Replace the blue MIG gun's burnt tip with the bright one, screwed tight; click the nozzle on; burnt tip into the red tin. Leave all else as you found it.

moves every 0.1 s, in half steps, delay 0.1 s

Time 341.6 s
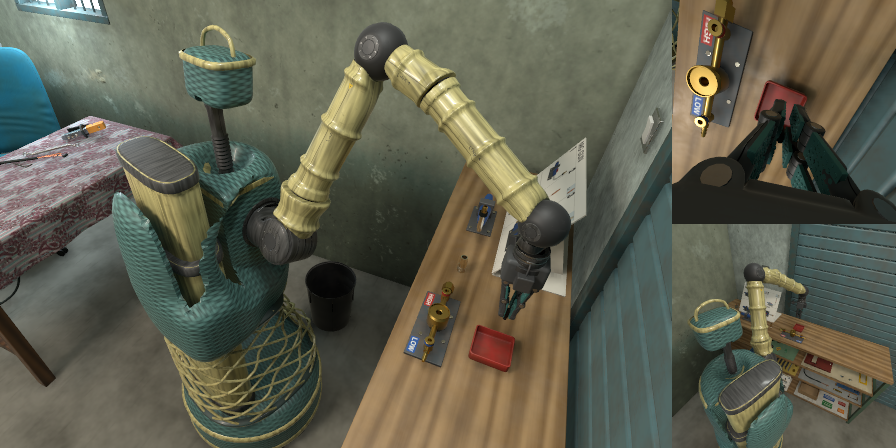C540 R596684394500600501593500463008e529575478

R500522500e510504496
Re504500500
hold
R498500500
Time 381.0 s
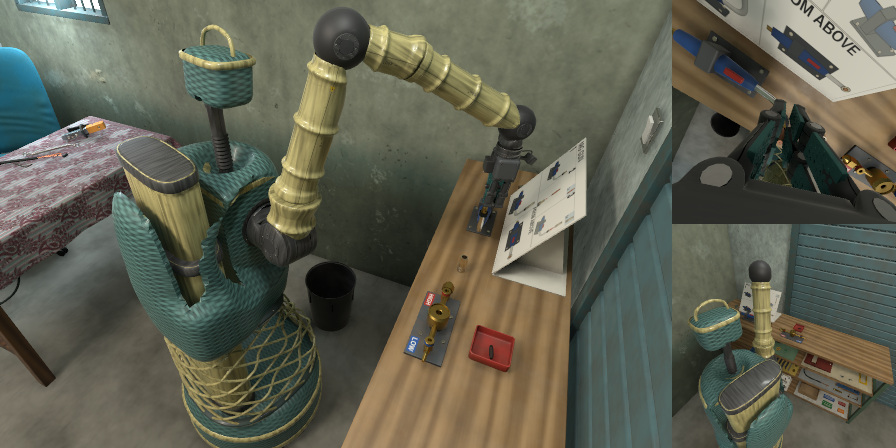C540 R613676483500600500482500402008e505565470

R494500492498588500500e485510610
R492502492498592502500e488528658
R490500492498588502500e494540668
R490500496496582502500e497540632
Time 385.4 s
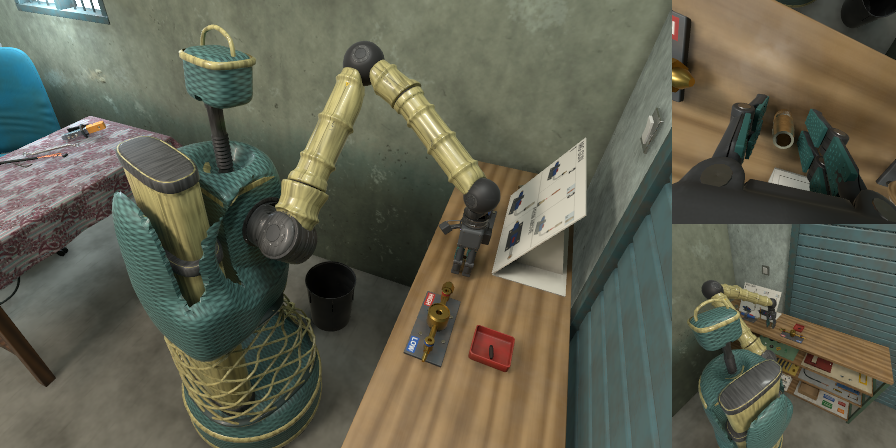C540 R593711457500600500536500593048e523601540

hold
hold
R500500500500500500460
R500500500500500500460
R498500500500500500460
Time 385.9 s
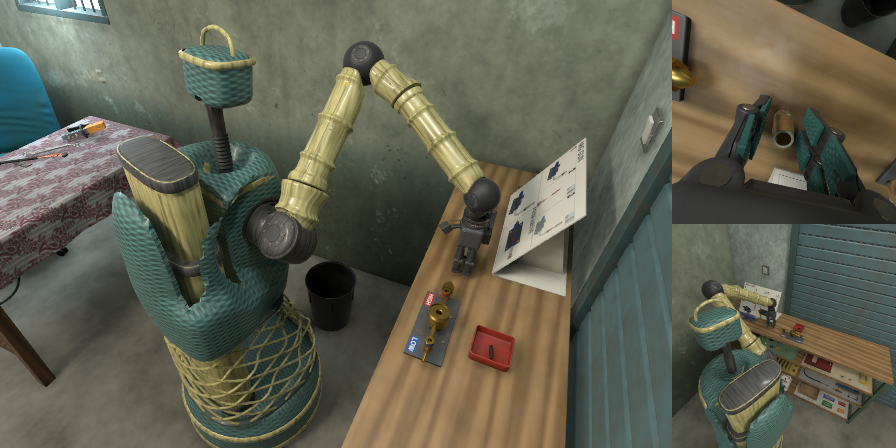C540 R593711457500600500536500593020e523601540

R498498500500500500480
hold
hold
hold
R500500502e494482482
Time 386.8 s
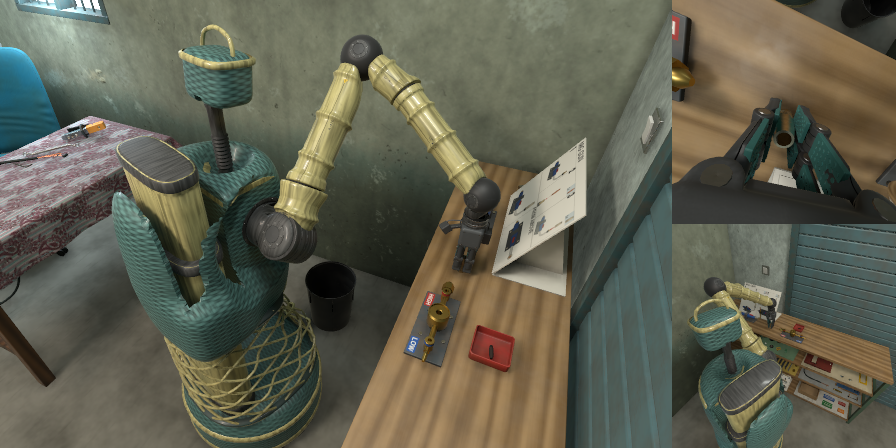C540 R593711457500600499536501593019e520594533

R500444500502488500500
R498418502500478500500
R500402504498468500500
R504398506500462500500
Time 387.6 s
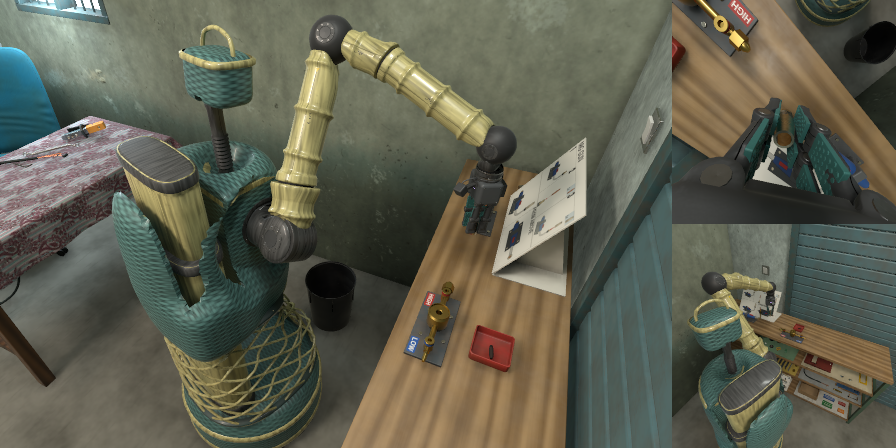C540 R595673461500600499487501599019e499580524

R531420548500454500500
R541440562502458500500
R547460572502462500500
R545478570502468500500
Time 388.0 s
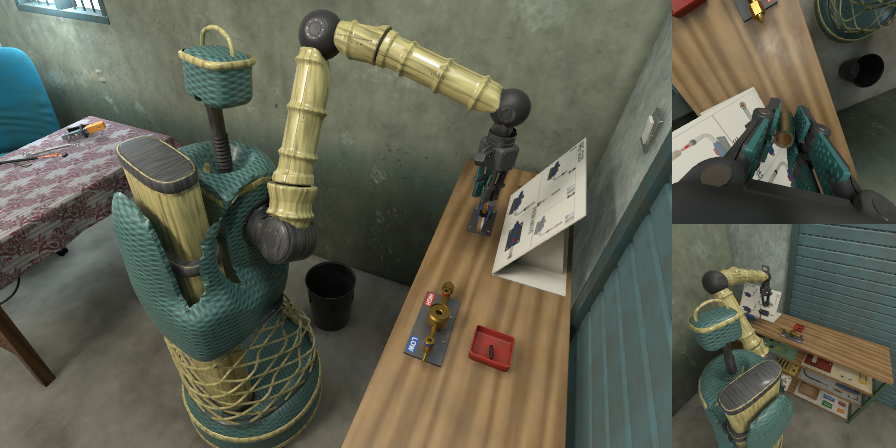C540 R604659475500600499456500590019e495577521

R535494560502476500500
R522516536502486498500
R510530516500492498500
R502524504
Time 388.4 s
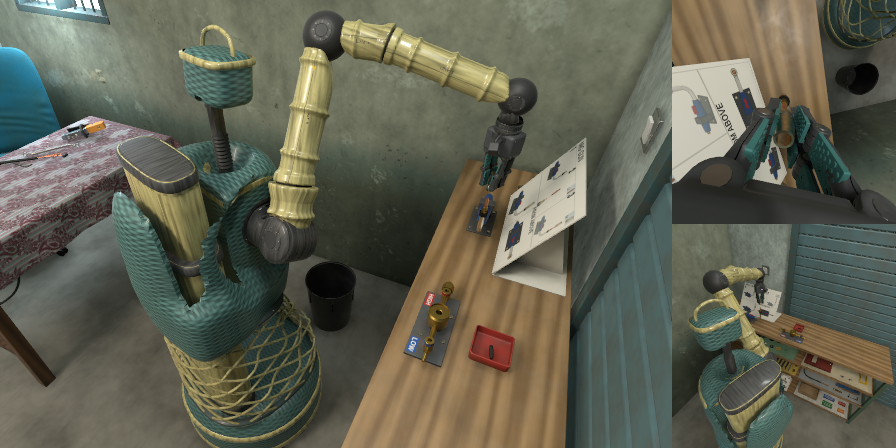C540 R609662483500600500444500583019e498578521

hold
hold
hold
R500516500
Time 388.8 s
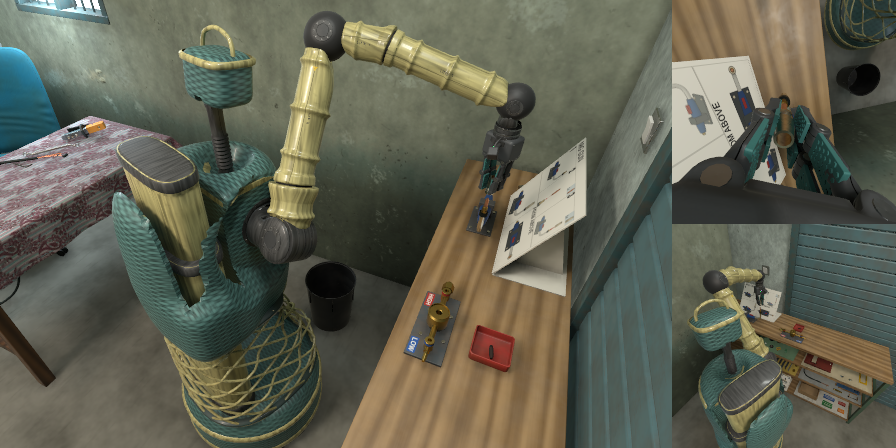C540 R609663483500600500444500583019e498578522

R500530500
R502534498
R500530500
R498526500
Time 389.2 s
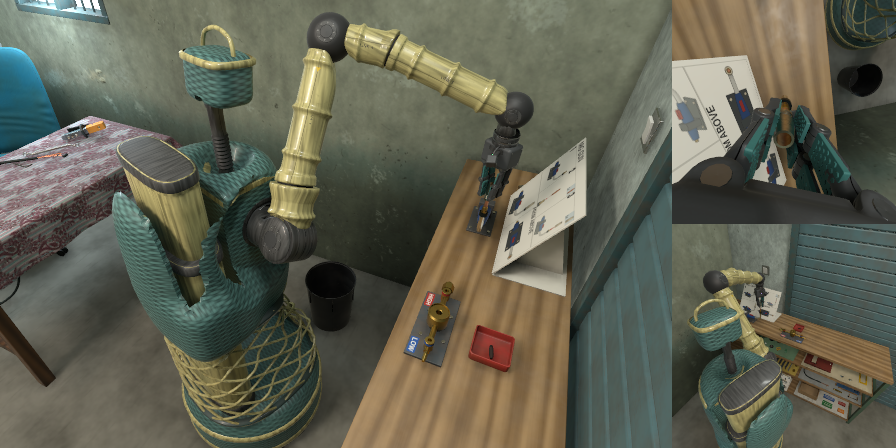C540 R610670483500600500444500583019e500579522

R498520502
R500512500
hold
hold
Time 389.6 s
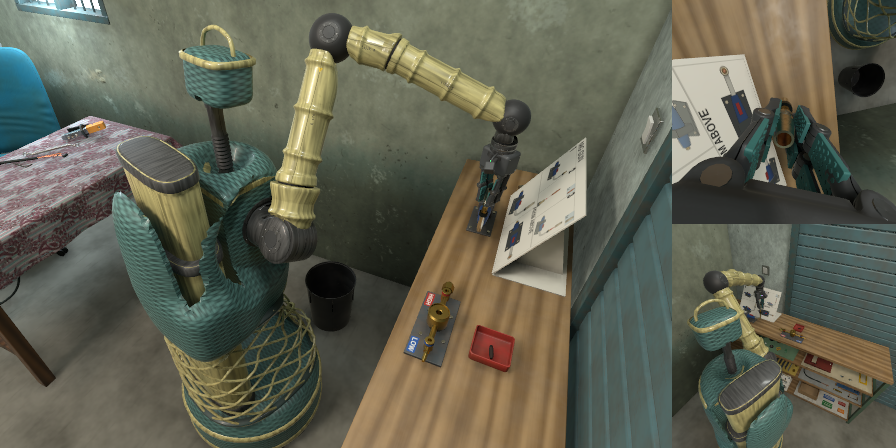C540 R609673483500600500444500583019e501580523

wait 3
R500500502
R500504504
R500508502
R498510500
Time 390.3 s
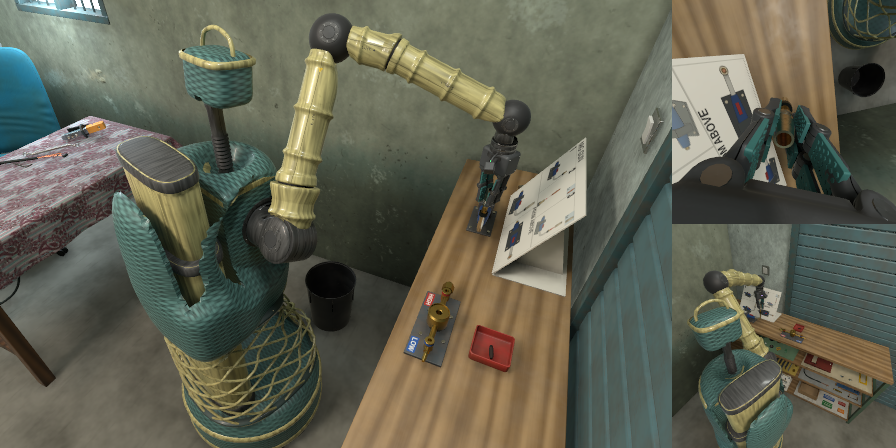C540 R610673483500600499444501583019e502580523

R498510500
R500510500
R500510500
R500510502
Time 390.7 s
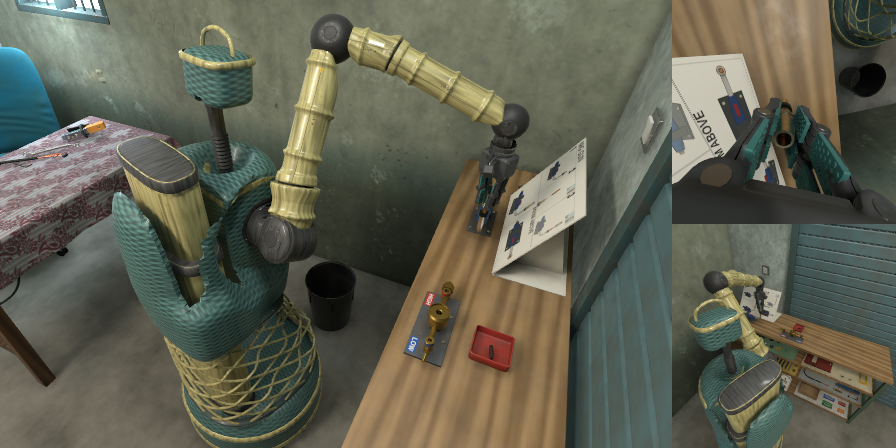C540 R609676483500600499444500583019e502580523

R500514502
R500516502
R500514500502500500500
R500514500
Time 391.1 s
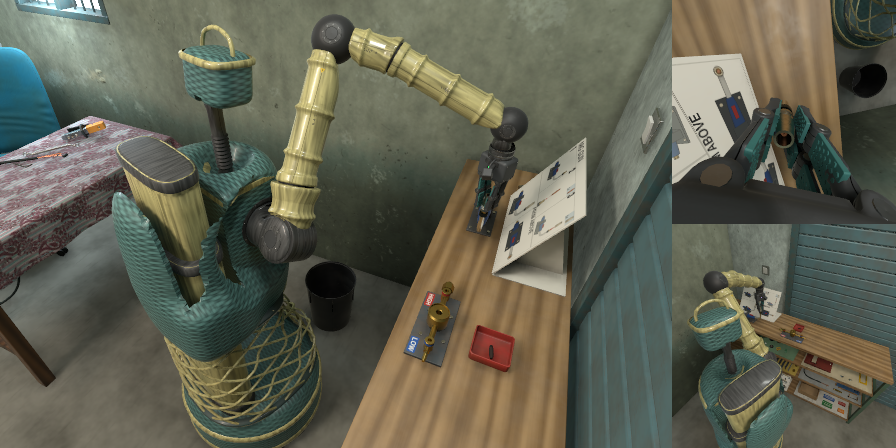C540 R609678483500600499444501583019e503581523

R500518502
R500520502
R500520502
R500520502
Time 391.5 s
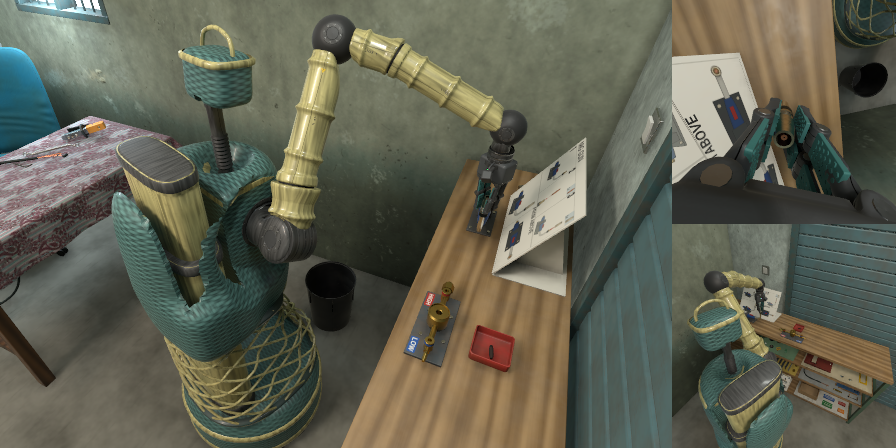C540 R609679483500600500444500583019e503581523

R502500500500500500500
hold
hold
hold
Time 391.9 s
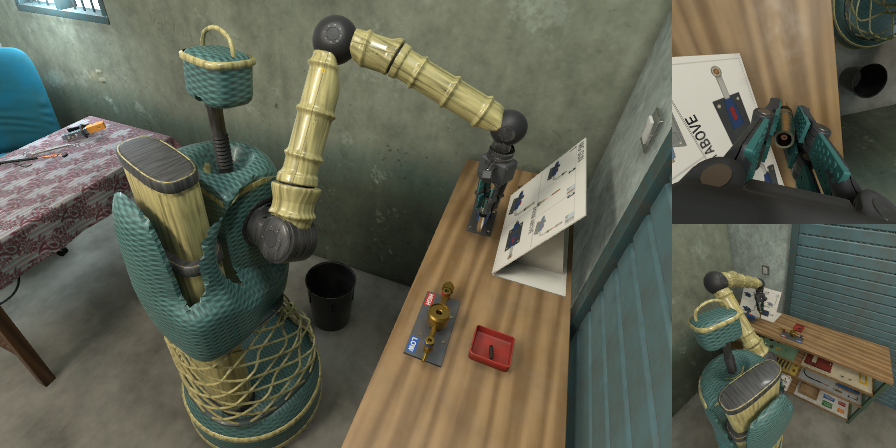C540 R609679483500600499444500583019e503581523

hold
hold
R500498502502500500500
R500496502
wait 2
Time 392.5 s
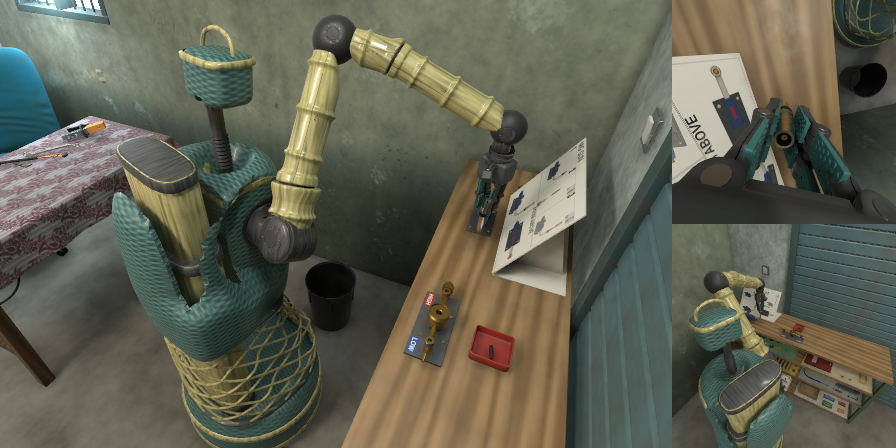C540 R609679483500600500444500583019e503581523

R498498500500500500500
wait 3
R500498502500500500527
hold
hold
R498500500
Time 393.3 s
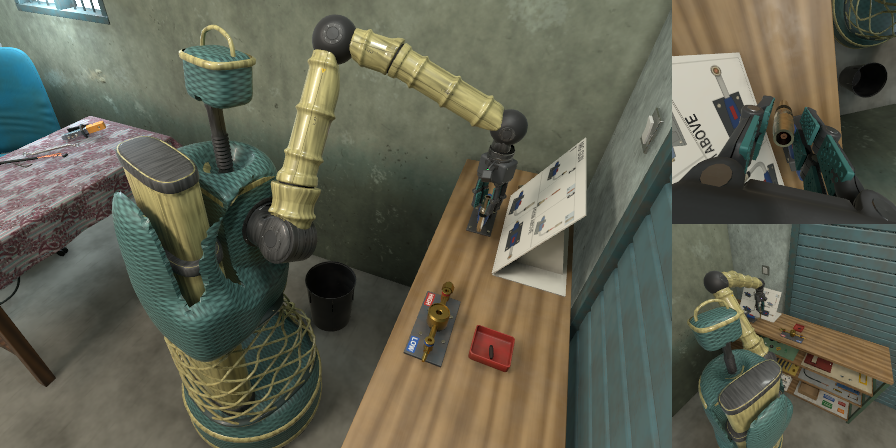C540 R609679484500600500444500583046e503581523

R498490500
R500464500
R500436500502500500515
R498416498
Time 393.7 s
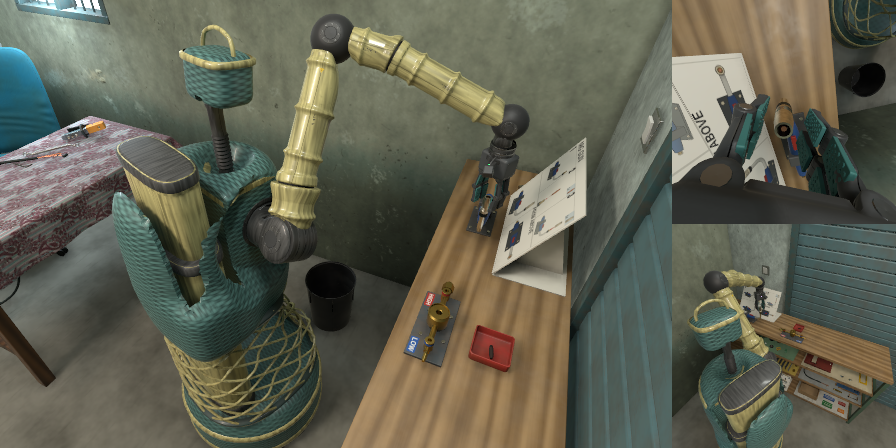C540 R609672484500600500444500583046e501579522

R492410502500500500540
R476416512500500500540e454482486
R458428520500500502530e434466457
R442442525e419456433
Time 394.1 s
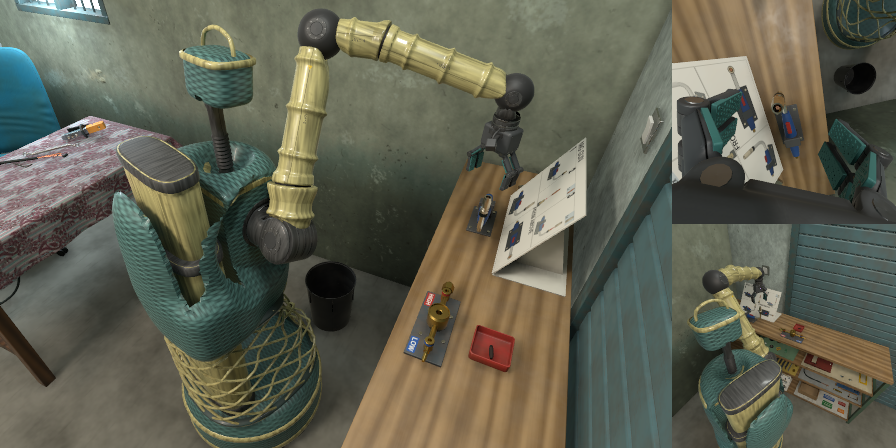C540 R604654486500600500444500583110e490575517

R440456527500500500500e421466443
R452470523e438478457
R468484518e462484466
R486494506e484490480
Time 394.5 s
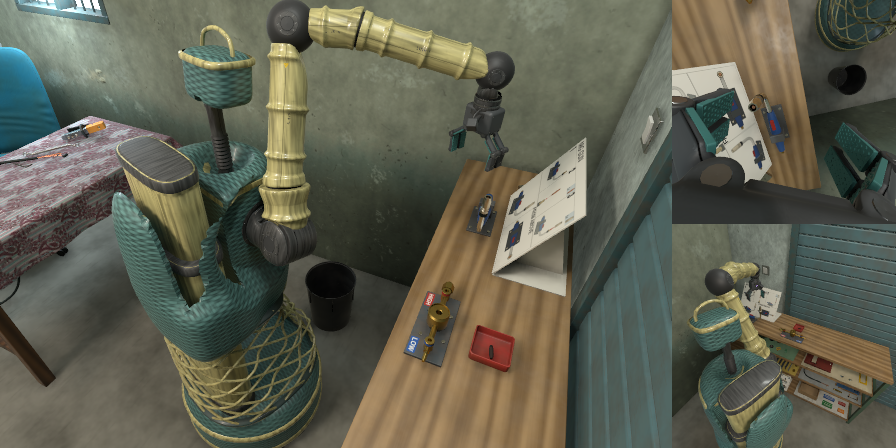C540 R594647491500600500444500583112e476569507

hold
hold
hold
hold
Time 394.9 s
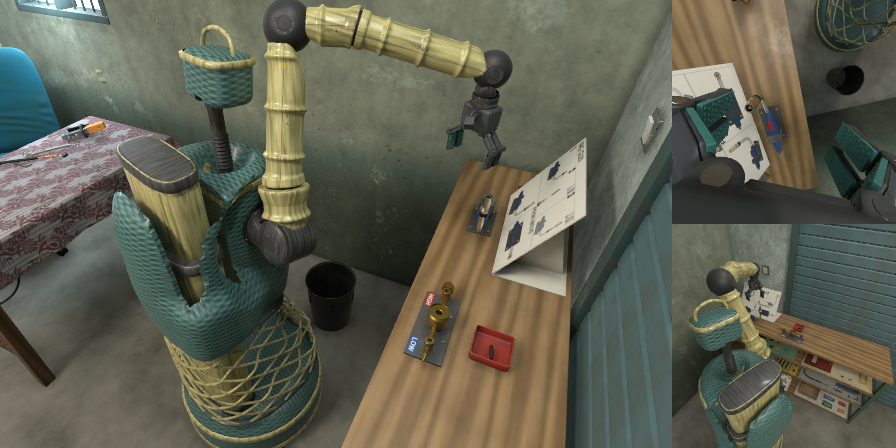C540 R594646491500600500444500583112e476568506

hold
hold
hold
hold
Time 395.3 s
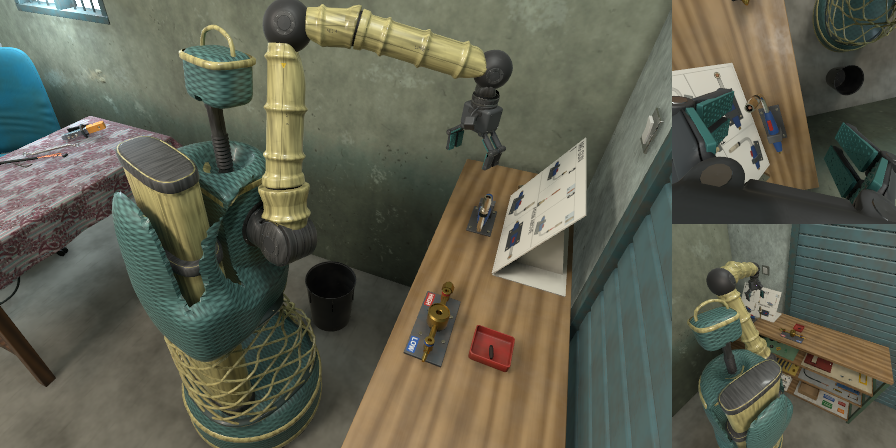C540 R594646491500600501444499583112e476568506

hold
hold
hold
hold
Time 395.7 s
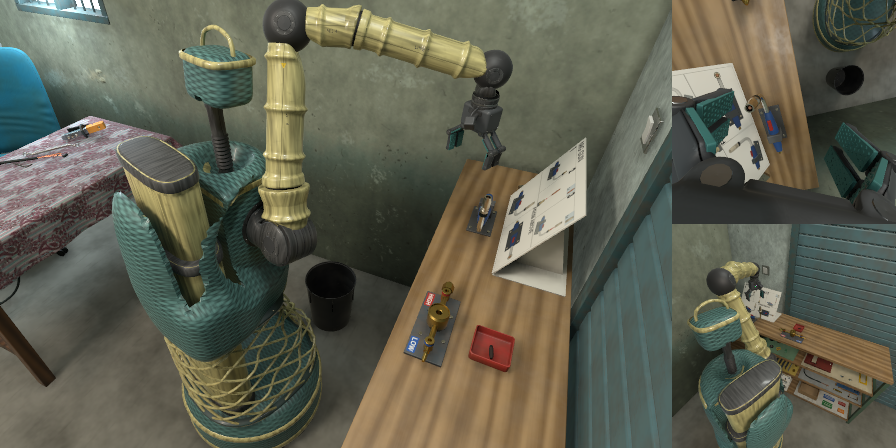C540 R594646491500600501444499583112e476568506

done
